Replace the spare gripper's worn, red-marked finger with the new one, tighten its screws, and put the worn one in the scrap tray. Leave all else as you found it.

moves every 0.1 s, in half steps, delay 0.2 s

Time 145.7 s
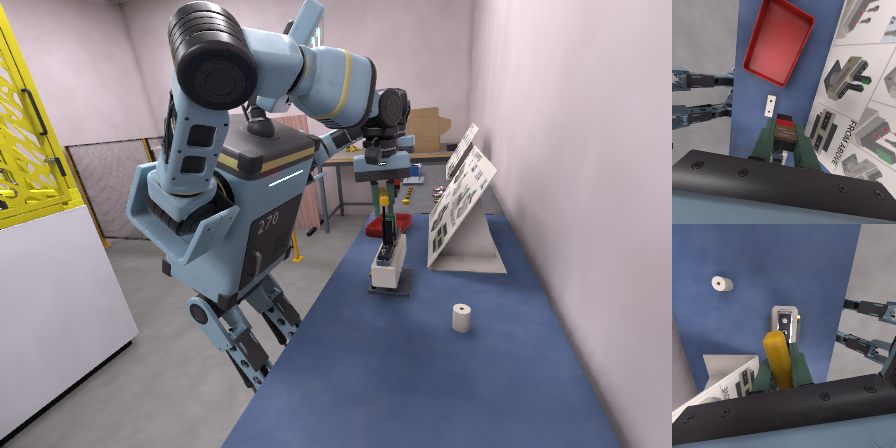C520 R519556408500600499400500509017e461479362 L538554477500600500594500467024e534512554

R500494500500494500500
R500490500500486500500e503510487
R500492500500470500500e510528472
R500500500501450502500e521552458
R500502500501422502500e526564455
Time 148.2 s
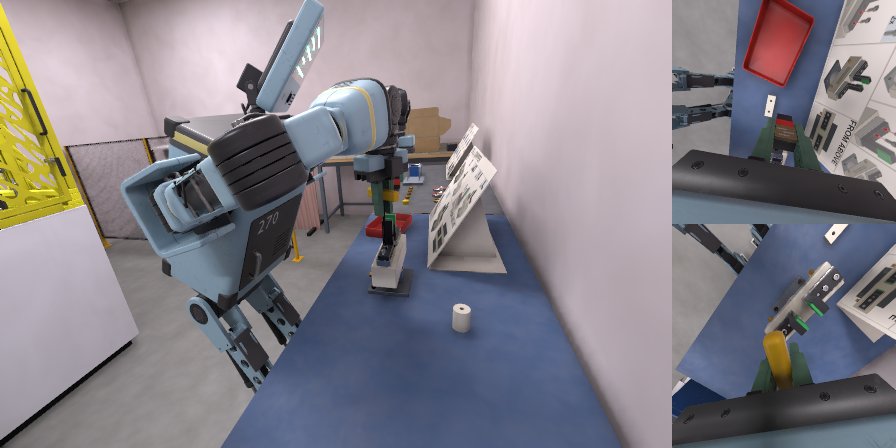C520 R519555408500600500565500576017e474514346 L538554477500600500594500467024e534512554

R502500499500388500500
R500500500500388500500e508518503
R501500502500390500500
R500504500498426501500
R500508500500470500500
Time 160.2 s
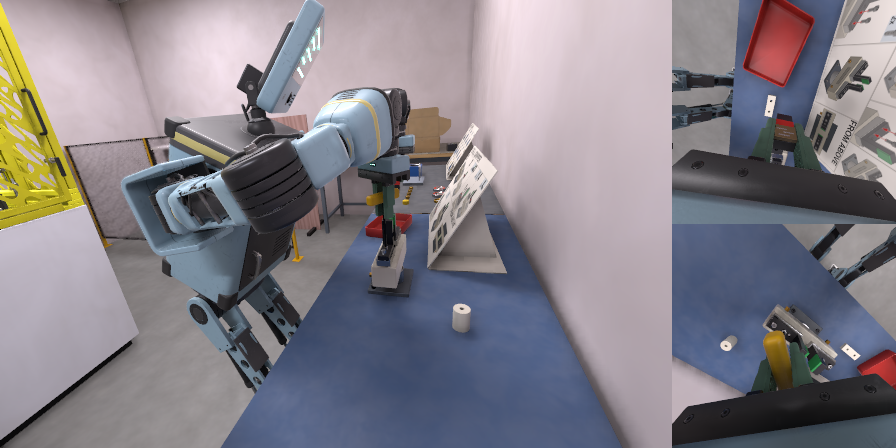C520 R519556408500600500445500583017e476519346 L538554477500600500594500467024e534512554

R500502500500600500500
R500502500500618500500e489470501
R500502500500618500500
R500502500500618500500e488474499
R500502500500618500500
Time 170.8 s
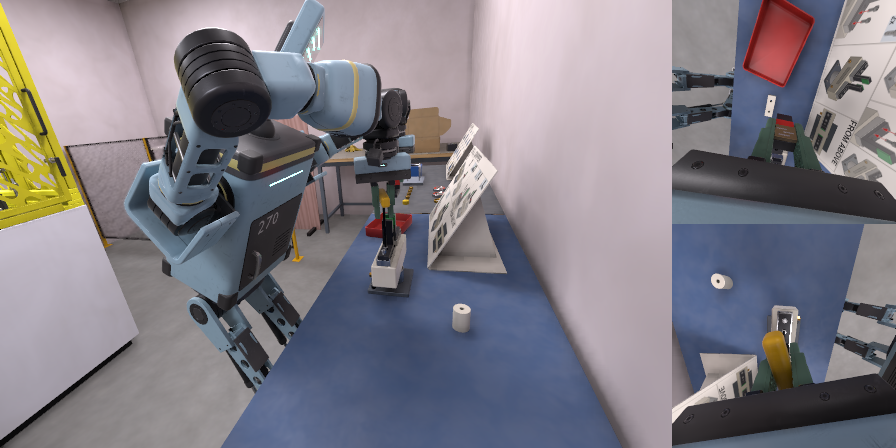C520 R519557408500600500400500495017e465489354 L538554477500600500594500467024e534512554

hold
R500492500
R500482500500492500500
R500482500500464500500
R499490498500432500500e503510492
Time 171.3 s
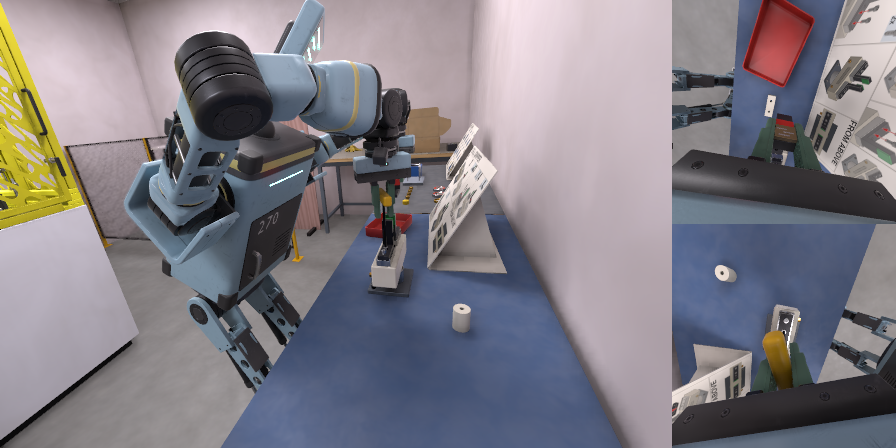C520 R519555408500600500401500488017e465489354 L538554477500600500594500467024e534512554

R501496497500408500500
R500496496500398500500
R498498496500394500500
R498498496500392500500
R498498496500394500500e507524487
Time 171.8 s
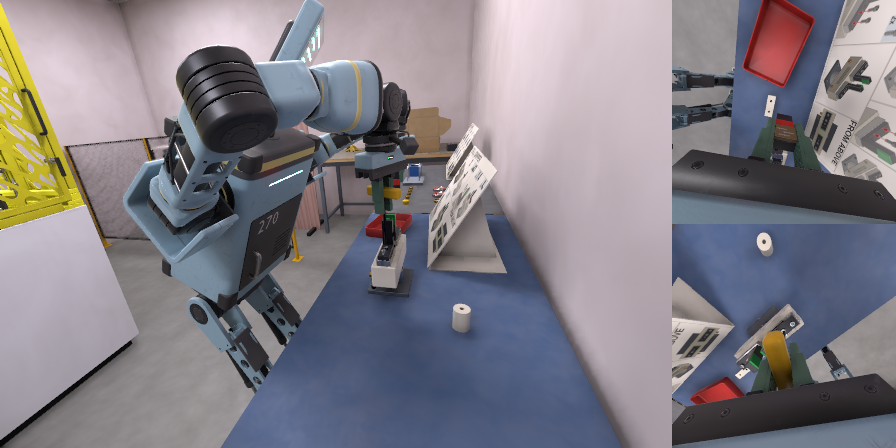C520 R518553407500600500443500418017e467495350 L538554477500600500594500467024e534512554

R498498496500394500500
R498500496500392500500
R500502496500392500500e507524492
R500500496500392500500
R498498496500394500500
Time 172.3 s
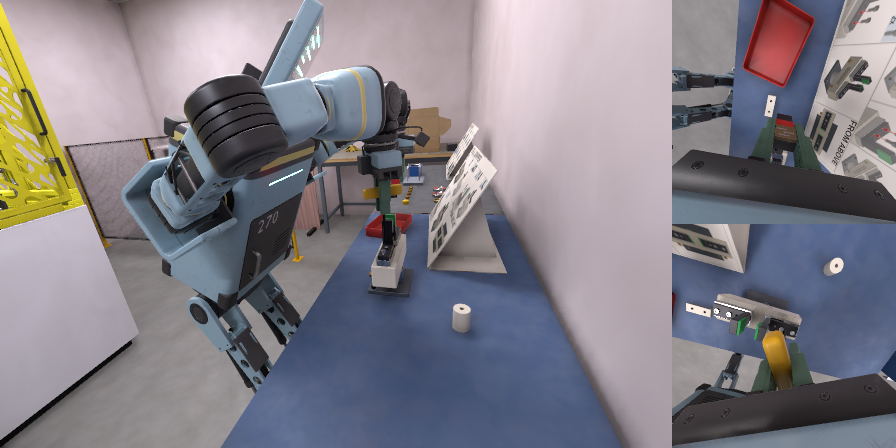C520 R518553406500600500540500408017e469502347 L538554477500600500594500467024e534512554

R497500495500392500500
R499500494500394500500e503518494
R500500496500392500500
R498500496500392500500
R498500496500392500500
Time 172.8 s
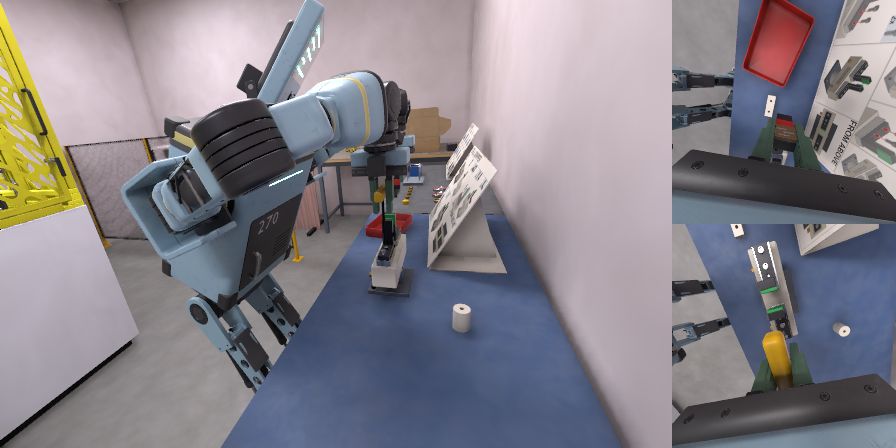C520 R518553405500600500599500486017e470509345 L538554477500600500594500467024e534512554

R500500496500392500500e505518497
R500500496500392500500
R498500496500394500500
R498500496500392500500
R497500495500392500500e504514498
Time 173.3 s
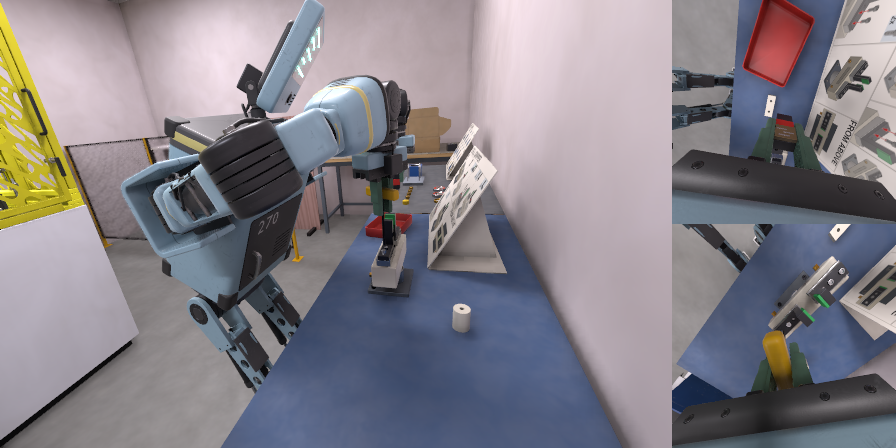C520 R518553404500600500564500577017e472515344 L538554477500600500594500467024e534512554

R497502495500392500500
R498500496500392500500
R500500496500392500500e504518498
R500500496500400500500
R499500498500438500500
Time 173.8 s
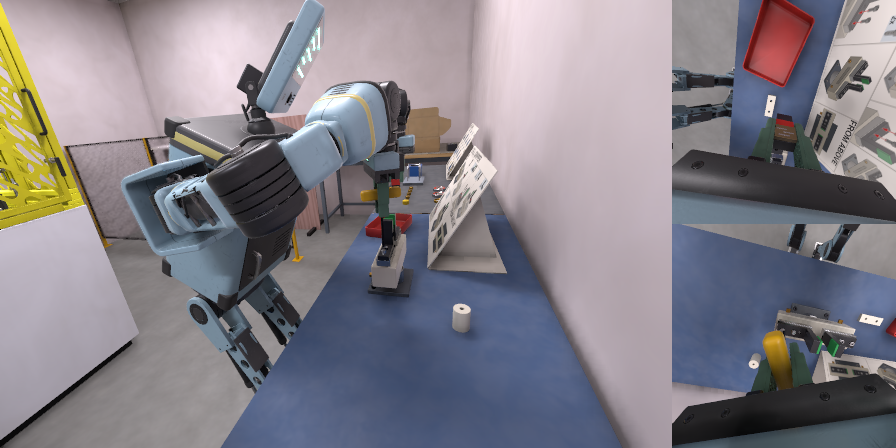C520 R517553402500600500468499595017e473520343 L538554477500600500594500467024e534512554

hold
R500500500499496498500
R500500500
hold
R500500500
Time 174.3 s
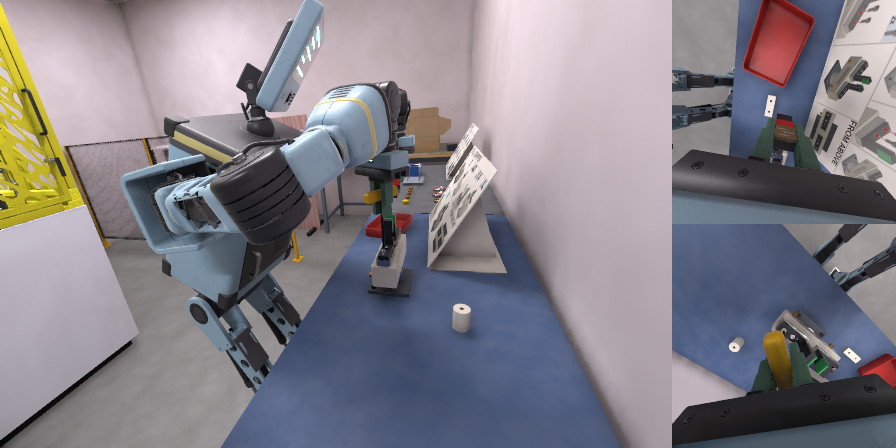C520 R517553402500600500443500582017e473521343 L538554477500600500594500467024e534512554

R500504500e498490501
R500508500e495486498
R500508500e494490497
R500506500e495488498
hold
R500502500
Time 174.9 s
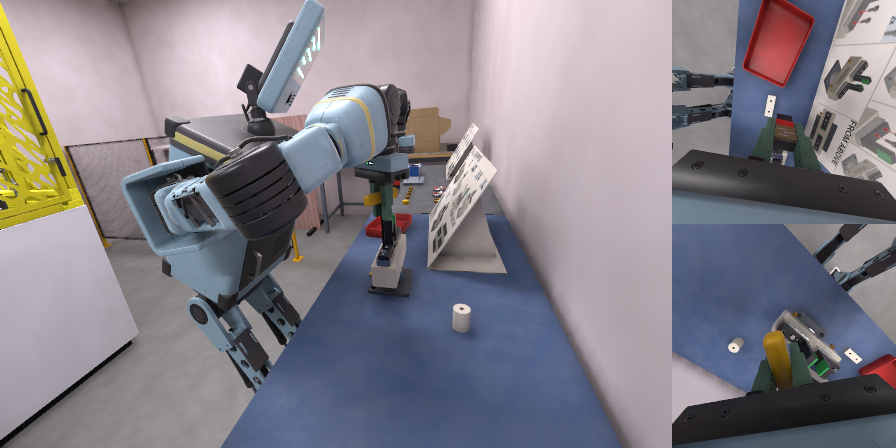C520 R517555402500600500443500582017e472519343 L538554477500600500594500467024e534512554

hold
hold
R500502500500538500500
R500502500500576500500
R499502498500592500500
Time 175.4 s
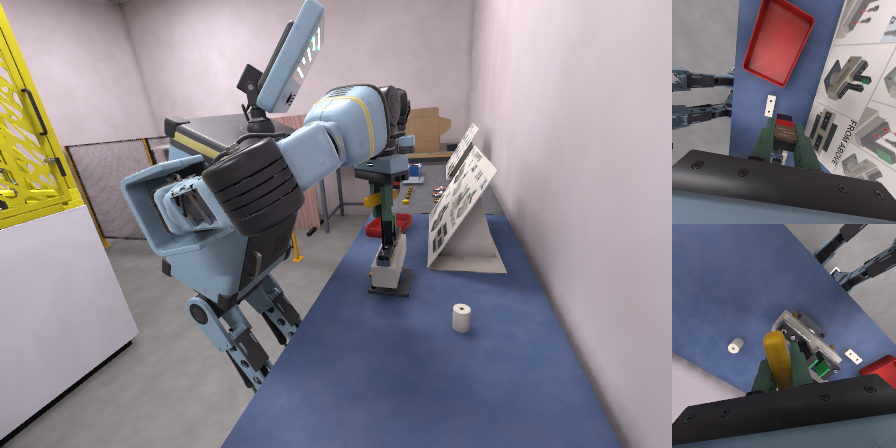C520 R517555402500600500452500588017e472518342 L538554477500600500594500467024e534512554

R499502498500592500500e494486497
R499502498501592502500
R500504500501594502500e490480498
R500504500500594500500
R498502501500588500500
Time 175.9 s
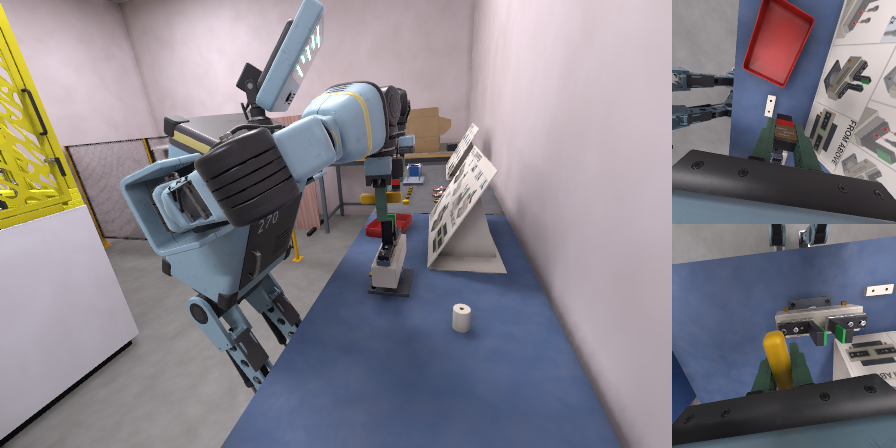C520 R517555402500600500536500593017e470514342 L538554477500600500594500467024e534512554

R498500501500566500500
R500502500500544500500
R500502500500522500500
R500502500500508500500
hold
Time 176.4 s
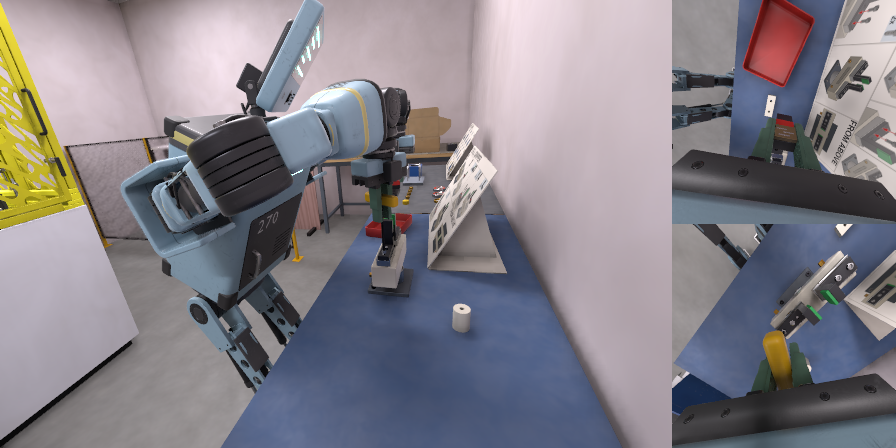C520 R517556402500600500579500561017e469512342 L538554477500600500594500467024e534512554

hold
R500502500500544500500
R500502500500590500500e492480502
R500502500500606500500
R500502500500606500500
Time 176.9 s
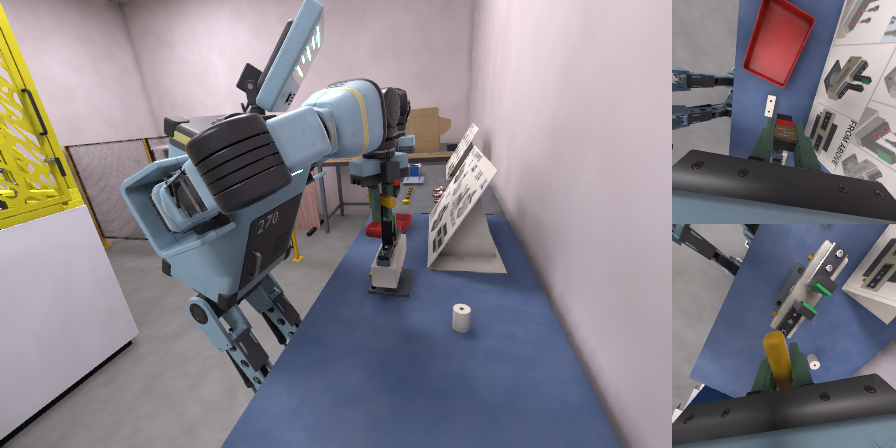C520 R517556402500600500595500531017e468510343 L538554477500600500594500467024e534512554

R498502501500606500500e490476503
R498502501502608499500
R500502500502608499500
R500502500500608500500e493476508
R501502502500608500500
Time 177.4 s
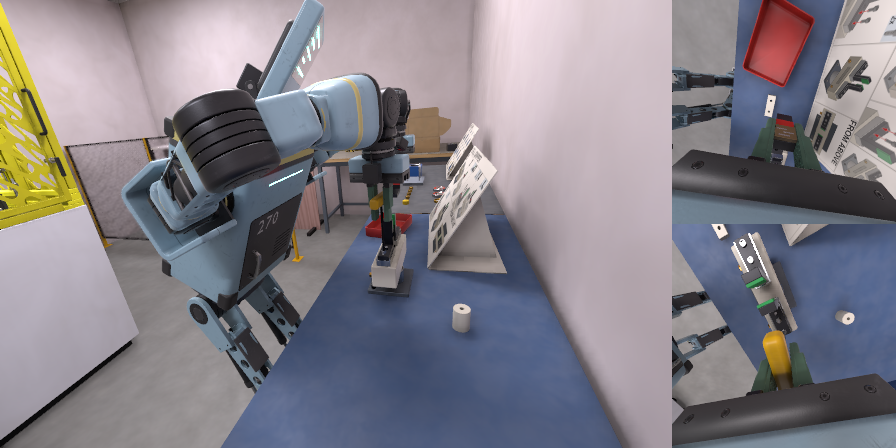C520 R517556402500600500576500435017e466504343 L538554477500600500594500467024e534512554

R501502502500606500500
R500502500500608500500e491474509
R500502500500608500500
R500502500500608500500
R501502502500608500500e489470514
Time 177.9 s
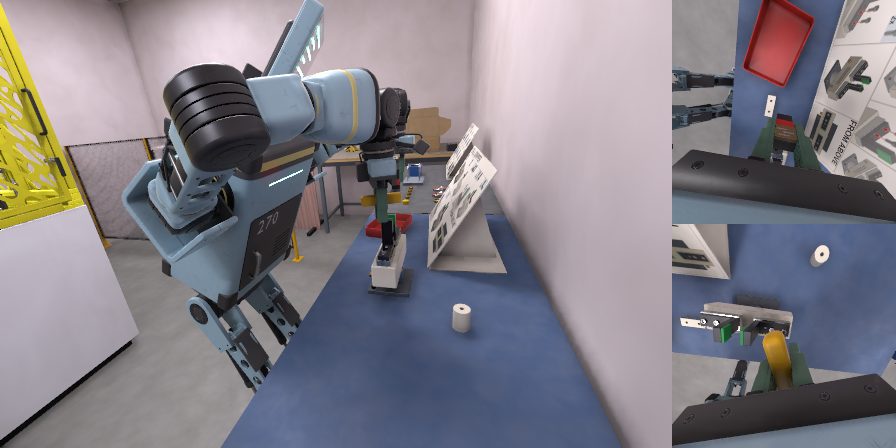C520 R516556402500600500485500401017e464497346 L538554477500600500594500467024e534512554

R500502500500608500500
R500502500500608500500
R500502500500606500500
R500502500500608500500e491468522
R500502500500608500500
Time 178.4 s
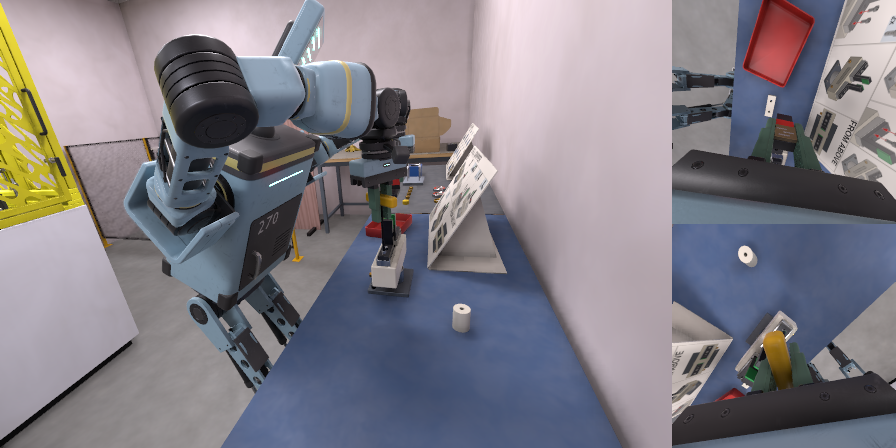C520 R516556402500600500408500462017e461490349 L538554477500600500594500467024e534512554

R502502499501600502500
R502502499501560502500
R500502500500520500500
hold
R500502500500500500500
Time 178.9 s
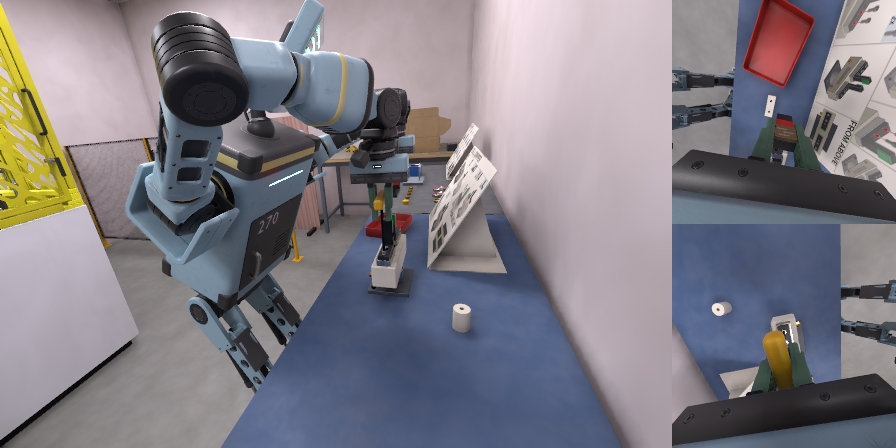C520 R517556402500600500404500529017e459484353 L538554477500600500594500467024e534512554

hold
hold
R500496500500492500500
R500490500500484500500e503508494
R500490500498468501500e508520485
R500498500500448500500
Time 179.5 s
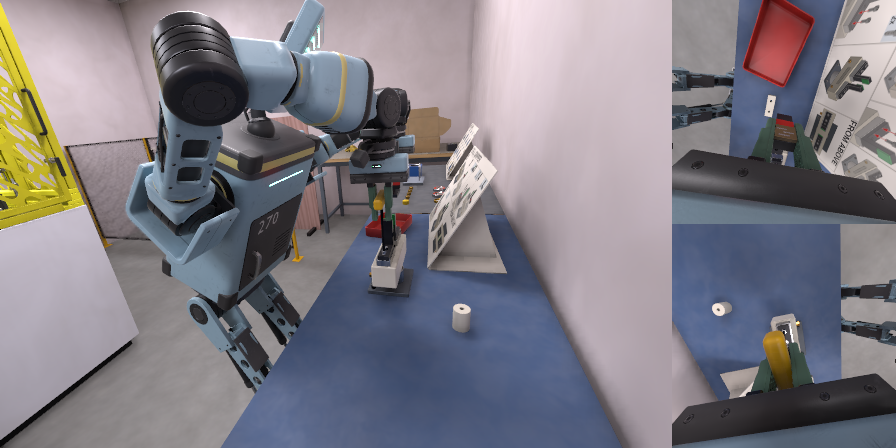C520 R517555402500600500403500524017e459485353 L538554477500600500594500467024e534512554

R500502500500422500500
R500500500500400500500
R498500501500390500500
R500500500500388500500
R500500500499388498500e507524487
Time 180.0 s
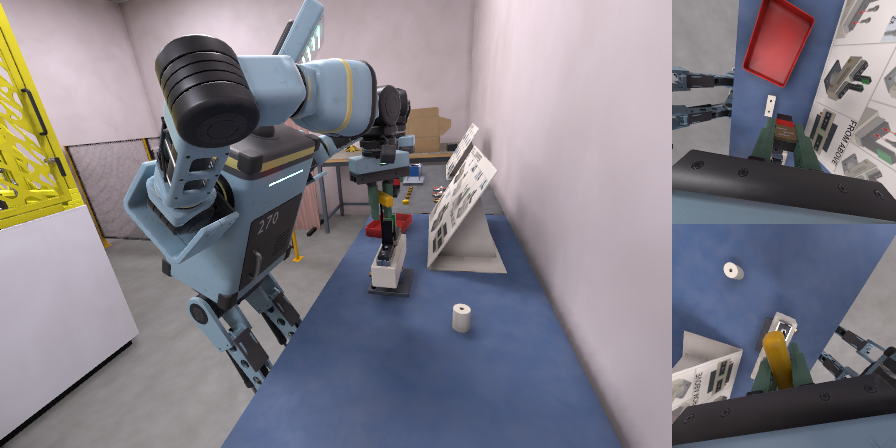C520 R516555402500600500414500449017e462493348 L538554477500600500594500467024e534512554

R500500500499388498500
R499500498500388500500
R499502498500388500500
R499502498500388500500e508522494
R500500500500388500500
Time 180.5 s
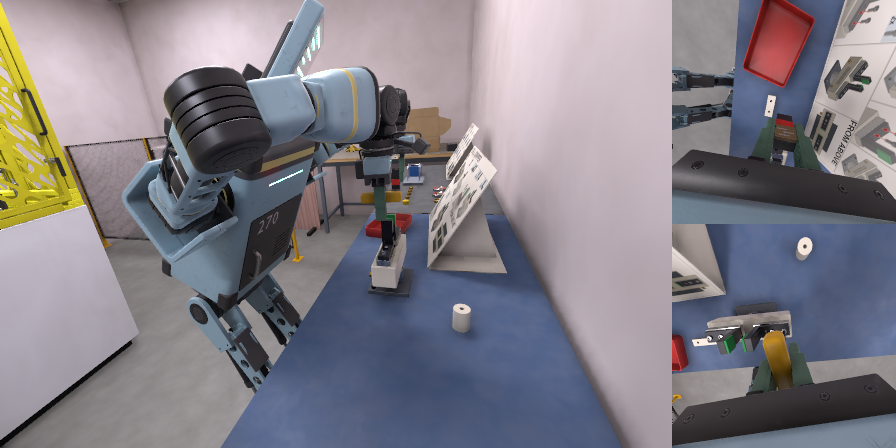C520 R516555402500600500502500400017e465501344 L538554477500600500594500467024e534512554

R500498500500392500500e505512497
R500500500500396500500
R502500499500394500500e508516498
R502502499500390500500
R500500500500388500500
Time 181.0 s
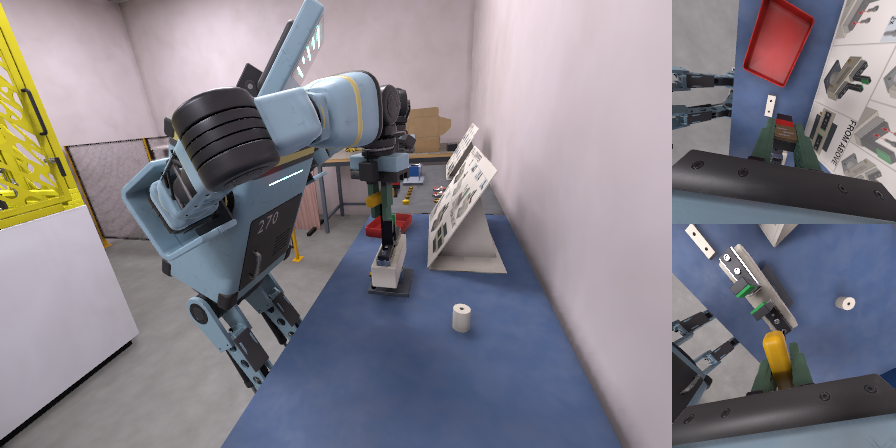C520 R517555402500600500587500450017e467506343 L538554477500600500594500467024e534512554

R500500500500386500500e507520496
R500500500500388500500
R500498500500388500500
R501500502500386500500e509520500
R503500501500386500500
